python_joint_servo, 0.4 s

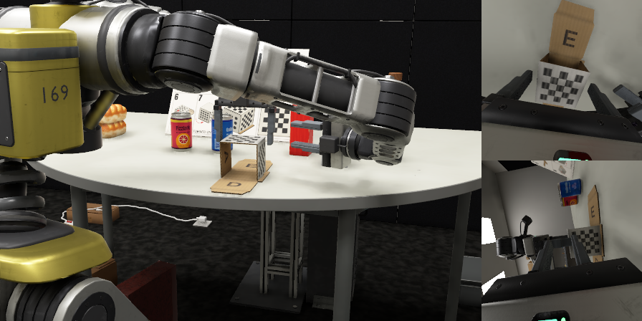R joints 66 50 -89 65 2 70 -29, 519 -178 101, 10 99 0, 8 0 -100, 36. L joints 101 -4 -109 64 -71 78 -101, 483 -63 88, 0 0 -100, 26 -97 0, 108. Torso joints 287. Base. Camera -557 -648 338, 84 48 -25, 50 -87 1
right.servo_j([1.145, 0.875, -1.557, 1.128, 0.037, 1.227, -0.510])
right.gripper.move(0.036)
left.servo_j([1.762, -0.070, -1.896, 1.110, -1.241, 1.363, -1.765])
left.gripper.move(0.108)
torso.move(0.287)
base.move(0.000, 0.000, 0.000)

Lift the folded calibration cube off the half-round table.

left.servo_j([1.742, -0.068, -1.907, 1.112, -1.256, 1.343, -1.764])
